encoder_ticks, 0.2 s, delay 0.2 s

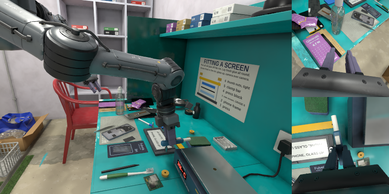R joints 60 26 -67 55 -70 -34 -81, 627 -247 834, 20 -7 -98, 11 -99 9, 17. L joints 17 96 -79 126 8 2 -129, 308 320 885, 51 -53 -68, -72 -69 0, 32. Torso joints 465. Base. Camera 404 -738 1185, 22 92 -31, 98 -21 4
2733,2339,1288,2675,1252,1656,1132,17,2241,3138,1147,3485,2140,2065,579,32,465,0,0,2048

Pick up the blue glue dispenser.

2679,2396,1311,2754,1267,1673,1173,0,2239,3138,1144,3487,2143,2064,577,32,465,0,0,2048
